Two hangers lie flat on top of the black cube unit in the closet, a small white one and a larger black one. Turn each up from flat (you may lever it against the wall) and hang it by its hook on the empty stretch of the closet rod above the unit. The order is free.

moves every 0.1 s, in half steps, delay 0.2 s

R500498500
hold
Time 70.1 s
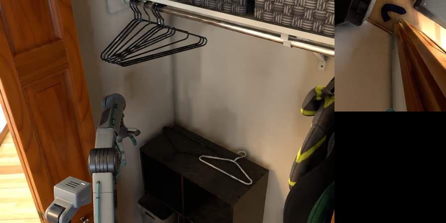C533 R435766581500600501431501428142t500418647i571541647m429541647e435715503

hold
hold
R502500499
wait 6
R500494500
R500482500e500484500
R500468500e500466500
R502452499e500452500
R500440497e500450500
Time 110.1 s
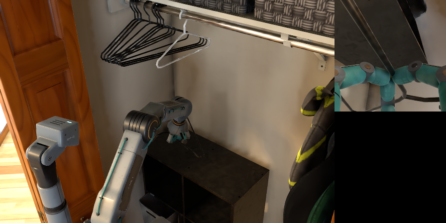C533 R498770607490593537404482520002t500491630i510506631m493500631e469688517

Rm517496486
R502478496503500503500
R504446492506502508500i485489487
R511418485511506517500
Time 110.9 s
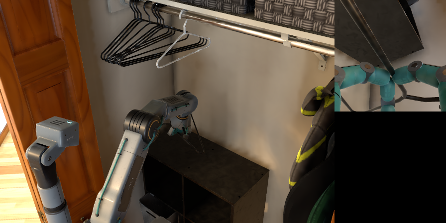C533 R500752603478586547409464523002t500491630i510506631m493500631e472683510

R521436469521512537500
R524436470521512537500
R523438468522514536500
R523438465522514536500
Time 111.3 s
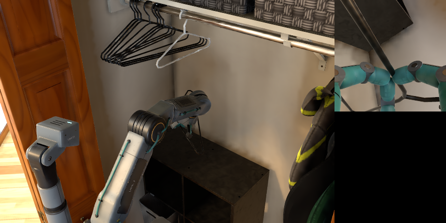C533 R504741598464572560422442524002t500491630i510506631m493500631e476680503

R523438465522512536500
R523440465521512537500
R522440466521512537500
R522440466522512536500
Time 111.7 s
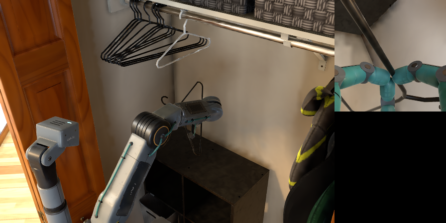C533 R508731593456556570437425521002t500491630i510506631m493500631e480678496

R522440466522512536500
R523440465522512536500
R522440466522512536500
R520438468522512536500
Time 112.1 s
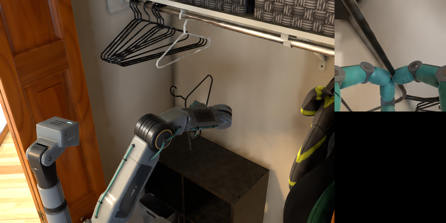C533 R512719588452536580457411514002t500491630i510506631m493500631e483676490

R518438469522512536500
R518436469522510536500
R517436470522510536500
R517432470522512536500
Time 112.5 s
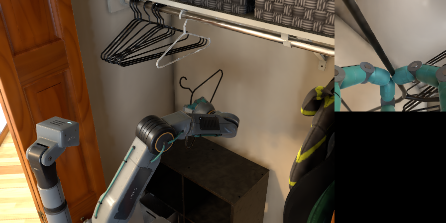C533 R515708582453513587479402504002t500491630i510506631m493500631e484674485

R514426470524512535500
R514412470523510528500
R514398470518508519500
R512384474513506510500
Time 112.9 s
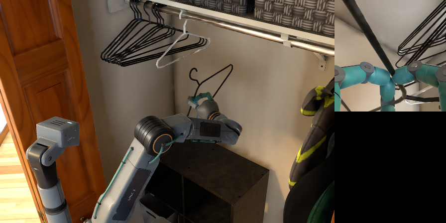C533 R519694576459491591500400490002t500491630i510506631m493500631e482672481

R508378478
R503376485
R495376494502500499500
R488382502
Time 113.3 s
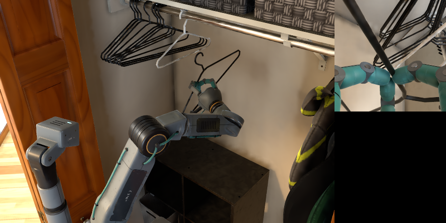C533 R521670572461485591504401485002t500491630i510506631m493500631e478668477

R486394509
R486420509
R489454506m517497486
hold
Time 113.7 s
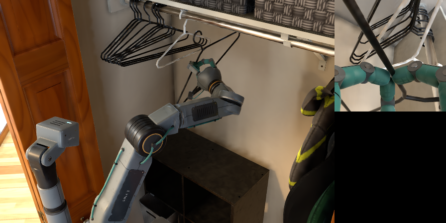C533 R519653573461485591504401485002t500491630i510506631m493500631e476667476

R498496501i486489487
hold
hold
R510488509511500491500
R522474520523498481500
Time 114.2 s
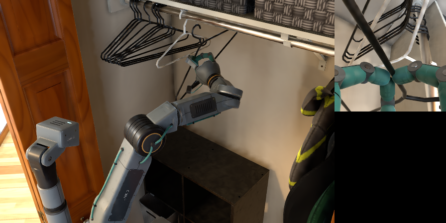C533 R519651573461484591504401485002t500491630i510506631m493500631e476667476

R530460530529498473500
R530454530529500473500
R522456523522502482500m518497486
R517466517
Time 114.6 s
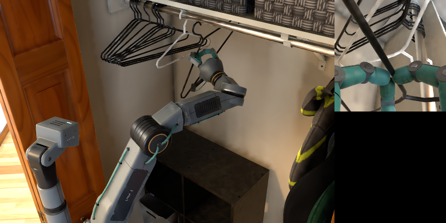C533 R523646577458478588492404472002t500491630i510506631m493500631e484673482

R512478514505500496500i486488487
R510486512502500499500
R510492512
R512498514
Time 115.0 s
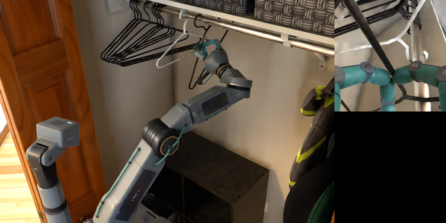C533 R527640580457474586486407466002t500491630i510506631m493500631e490679486

R512500514
R512502514
R512500514
R509502514
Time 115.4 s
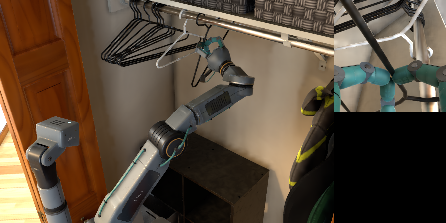C533 R529640583457474587486407466002t500491630i510506631m494500631e493683489

R507504512498500504500
R505506509495500507500
R496508498486498514500
R487510487477498522500
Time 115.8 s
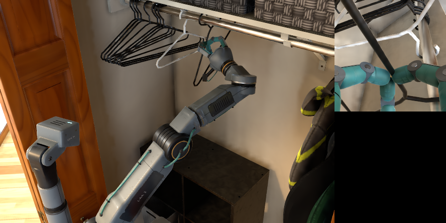C533 R531641585457474587488406467002t500491630i510505631m494500631e496687491

R476508478471498527500
R470506473468498527500
R470506473468496527500
R473504473469496528500
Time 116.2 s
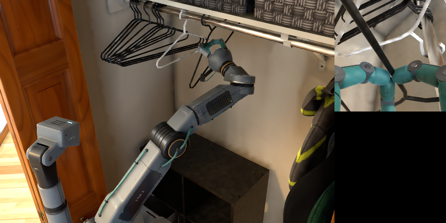C533 R529643583459481589501402479002t500491630i510505631m494500631e490679486

R473500473469496528500
R471494472469496528500
R471492472469496528500
R474492472471498527500
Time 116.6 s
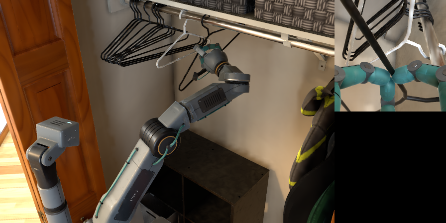C533 R524644578460491591519402499002t500491630i510505631m494500631e485674482

R482494481478498518500
hold
hold
hold
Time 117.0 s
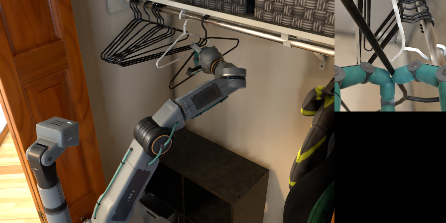C533 R520643573459500591533407515002t500491630i510505631m494500631e482672479

hold
Rm518498486
hold
R496498501
hold
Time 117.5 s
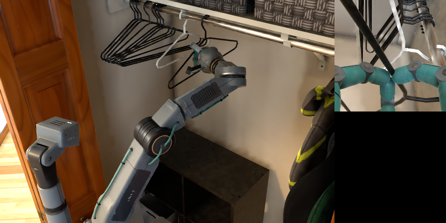C533 R520643574459500591533407515002t500491630i510505631m494500631e483672480

hold
hold
hold
hold
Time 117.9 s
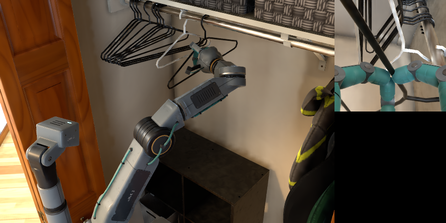C533 R520643574459500591533407515002t500491630i510505631m494500631e482672479

Rt500507495i489491491m514498490
Rt500502498i496497497m505499497
Rt500499500i501500500m499500500
Rt500497500i503501500m497502500
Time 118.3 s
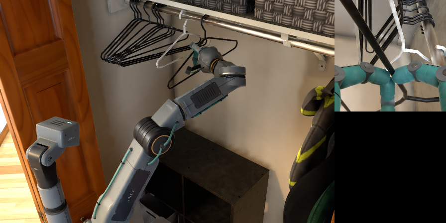C533 R520643574459500591533407515003t500490631i510506631m493500631e482672479

Rt500495500i504502500m496503500
Rt500485501i515509500m485511500
Rt500480506i525515512m474518510
Rt500476514i522513515m474518515
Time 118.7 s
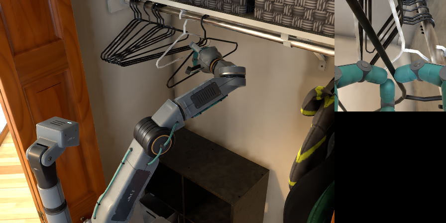C533 R520643574459500591533407515024t500479632i519511632m484506632e482672479

Rt500482513
hold
Rt500496503
hold
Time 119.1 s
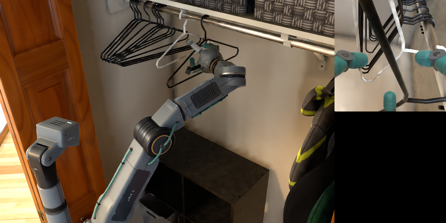C533 R520643574459500591533407515069t500458645i538522646m462521646e482672479

hold
Rt500499500
Rt500499500
hold
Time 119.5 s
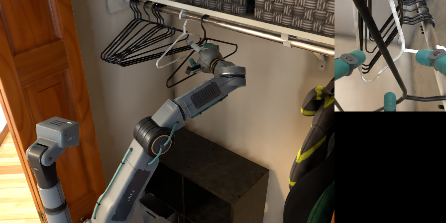C533 R520643574459500591533407515071t500457647i538522646m462522646e482672479

hold
hold
hold
R509500477
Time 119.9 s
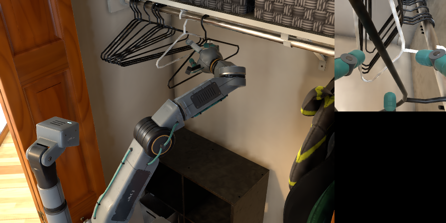C533 R520643574459500591533407515071t500456646i538522646m462522646e482672479

R519502451
R525522427499500498500
R522544420496500495500
R512564430488500486500
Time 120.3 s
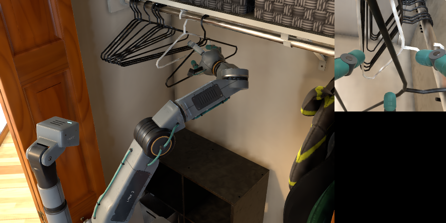C533 R523646565459501591533407516071t500456646i538522646m462522646e482670476

R501574442479500478500
R494580455473498473500
R489582462471498472500
R486580465470500470500
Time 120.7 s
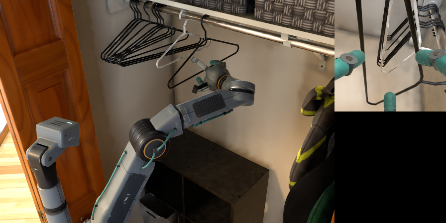C533 R524658555460514591523406524071t500456646i538522646m462522646e478667469

R482580466472500469500
R477580467472500469500
R477580470470500470500
R474580469470500470500
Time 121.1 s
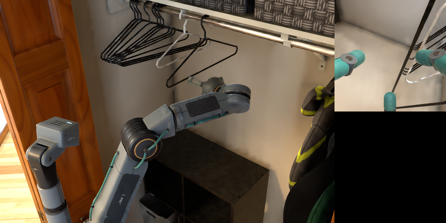C533 R521675548465538586504409542071t500456646i538522646m462522646e472663466

R473576471471500472500
R472572469476500478500
R471562472483500483500
R479540481490498491500
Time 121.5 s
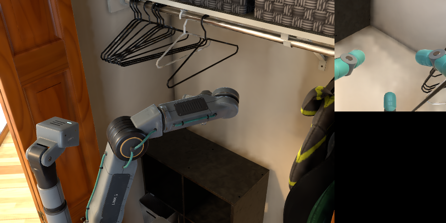C533 R518688543472555579491417555071t500456646i538522646m462522646e462659463

hold
R497504500
hold
hold
